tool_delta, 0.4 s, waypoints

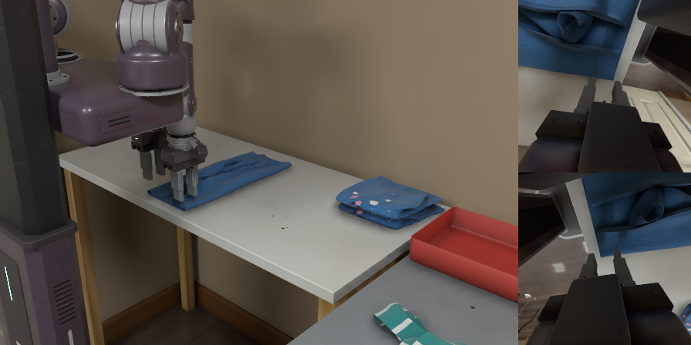R -181 577 1259, 0 100 -1, 69 0 73, 32. L -275 566 1361, -1 100 0, -66 -1 -75, 32. Base. Camera 624, 0 38 92, 100 0 0

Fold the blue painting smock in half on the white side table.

R500500500 L511508510500501505500 B500500500
